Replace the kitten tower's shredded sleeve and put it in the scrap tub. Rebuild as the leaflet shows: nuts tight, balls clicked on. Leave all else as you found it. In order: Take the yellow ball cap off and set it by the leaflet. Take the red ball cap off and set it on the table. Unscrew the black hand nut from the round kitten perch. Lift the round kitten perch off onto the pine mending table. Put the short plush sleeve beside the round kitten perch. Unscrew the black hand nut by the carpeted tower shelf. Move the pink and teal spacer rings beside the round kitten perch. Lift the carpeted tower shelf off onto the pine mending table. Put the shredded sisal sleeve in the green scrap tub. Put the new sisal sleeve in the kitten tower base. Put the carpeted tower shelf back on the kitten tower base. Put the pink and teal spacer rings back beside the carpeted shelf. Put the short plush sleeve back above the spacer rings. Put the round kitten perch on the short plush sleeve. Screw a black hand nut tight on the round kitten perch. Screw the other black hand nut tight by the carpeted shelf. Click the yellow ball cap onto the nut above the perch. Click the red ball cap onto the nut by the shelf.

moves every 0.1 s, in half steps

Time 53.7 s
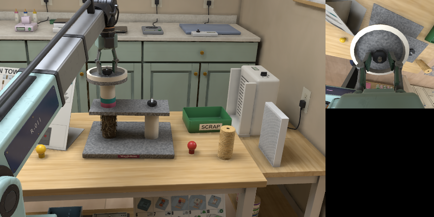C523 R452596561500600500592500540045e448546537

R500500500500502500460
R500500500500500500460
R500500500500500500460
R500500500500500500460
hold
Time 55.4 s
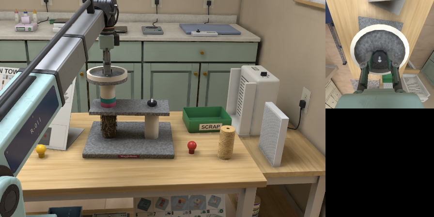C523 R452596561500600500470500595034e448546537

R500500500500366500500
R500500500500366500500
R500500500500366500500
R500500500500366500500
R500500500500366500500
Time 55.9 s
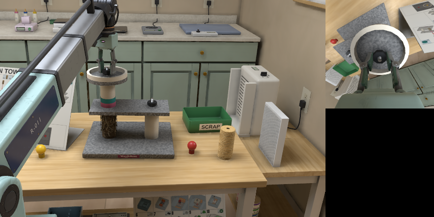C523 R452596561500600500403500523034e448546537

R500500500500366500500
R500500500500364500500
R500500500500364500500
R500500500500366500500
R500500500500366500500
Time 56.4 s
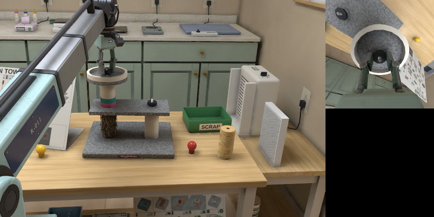C523 R452596561500600500431500428034e448546537

R500500500500366500500
R500500500500366500500
R500500500500372500500
R500496500500412500500
R500494500500456500500
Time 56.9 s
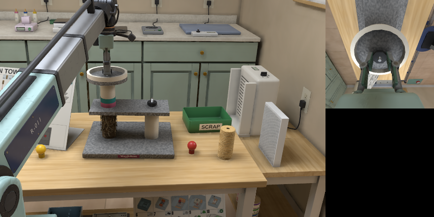C523 R452596561500600500519500402034e449546537

hold
hold
hold
R500476500500500500500
R500452500
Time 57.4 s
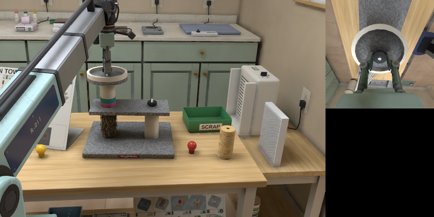C523 R452593561500600500525500403034e449545537

R501420496
R505408488500502500500
R517424464500510500500
R530454438500522500500
R542496413500538500500
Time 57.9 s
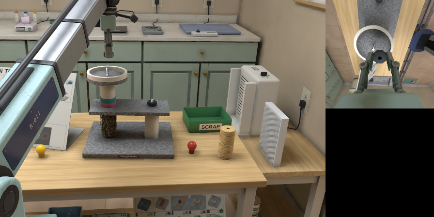C523 R456578553500600500517500401034e451531532

R547524400500550500500
R544550396498558501500
R539568402498562501500
R530584413498566499500
R521598426499570498500
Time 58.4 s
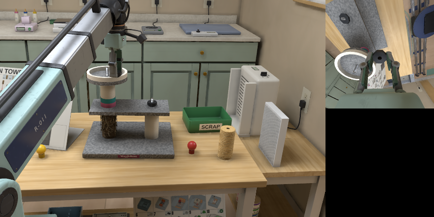C523 R465592532500600500470500404034e458541511

R509610442499572498500
R499616452500572500500
R492620463500572500500
R489622470500572500500
R489622474500572500500
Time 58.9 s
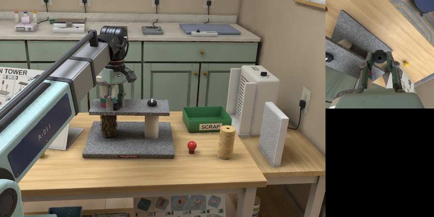C523 R464618522500600500424500435034e458564500

R487624475500570500500
R487624475500568500500
R486624473500564500500
R489622474500560500500
R489620474500556500500
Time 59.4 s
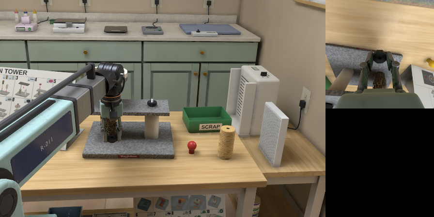C523 R461646516500600500402500480034e455588493

R490614480502542499500
R492604486502528499500
R496584493
R499562496500506500500
R500534500
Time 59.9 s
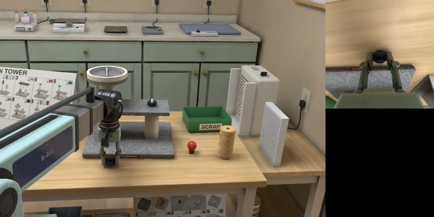C523 R460666514500600500400500497034e453606490

R500514500
R500502500
hold
hold
R500500500500500500518
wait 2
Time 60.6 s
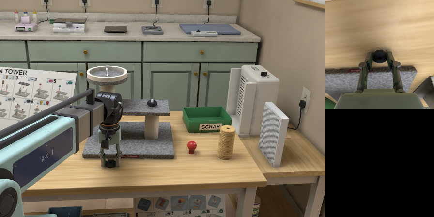C523 R460667514500600500400500497046e453608490

hold
hold
hold
R500488500
R501464502
R504432505500500500484
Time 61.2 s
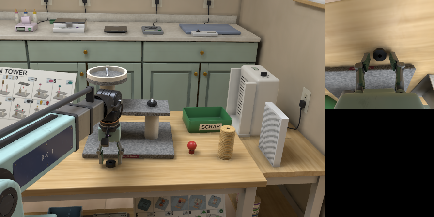C523 R460663514500600500400500497052e453606490

R510406512
R514388521
R520378528
R522374533
R525372537
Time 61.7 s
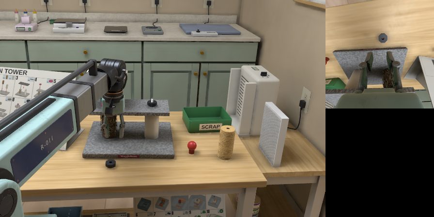C523 R464638519500600500400500497036e456585495

R525374539
R525374539
R525374537
R525372537
R524374543
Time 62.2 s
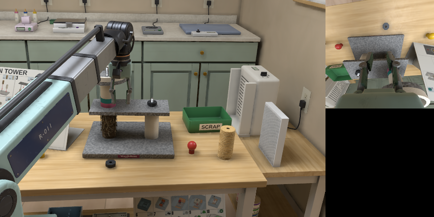C523 R469609528500600500400500497036e461561503

R523378552
R517390570
R510406589
R501430608
R494456618
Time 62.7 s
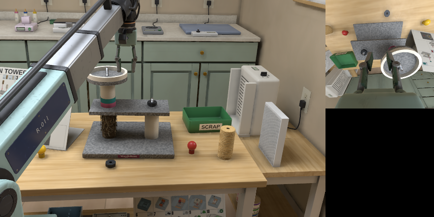C523 R472588546500600500400500497036e465540520

R489478611
R487494589
R491502558
R495504528
hold
